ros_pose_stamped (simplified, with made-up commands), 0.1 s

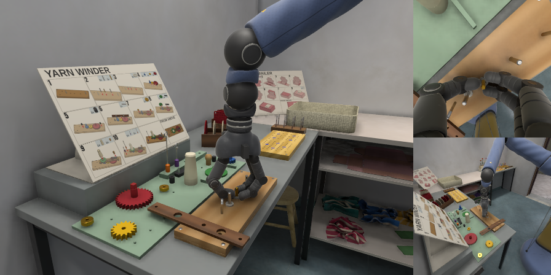R 499 -620 24, 1 0 -100, -77 -64 -1, 5, tips 0 -15 158, 15 13 160, -15 12 160. Base. Camera 320 -13 373, 38 -88 -29, -92 -39 0
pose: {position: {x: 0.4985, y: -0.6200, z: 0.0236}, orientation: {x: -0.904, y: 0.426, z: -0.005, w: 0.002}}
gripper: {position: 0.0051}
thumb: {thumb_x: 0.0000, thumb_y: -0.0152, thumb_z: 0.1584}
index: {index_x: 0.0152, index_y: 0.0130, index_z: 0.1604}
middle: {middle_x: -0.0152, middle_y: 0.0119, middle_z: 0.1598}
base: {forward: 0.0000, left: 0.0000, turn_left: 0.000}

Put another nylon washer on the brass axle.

pose: {position: {x: 0.4985, y: -0.6201, z: 0.0237}, orientation: {x: -0.905, y: 0.426, z: -0.005, w: 0.002}}
gripper: {position: 0.0000}
thumb: {thumb_x: 0.0000, thumb_y: -0.0122, thumb_z: 0.1569}
index: {index_x: 0.0152, index_y: 0.0106, index_z: 0.1596}
middle: {middle_x: -0.0152, middle_y: 0.0104, middle_z: 0.1588}
base: {forward: -0.0001, left: 0.0001, turn_left: 0.000}
